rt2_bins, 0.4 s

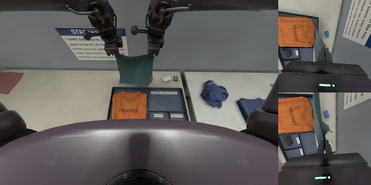R 535 -62 452, 24 6 -97, 97 -1 24, 5. L 536 115 452, 25 -3 -97, 97 0 25, 3. Base. Head 0 63. Camera 121 -4 816, 45 0 -89, 0 -100 0

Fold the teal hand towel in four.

0 128 128 128 128 128 128 245 128 128 128 127 128 128 255 127 185 128 128 128
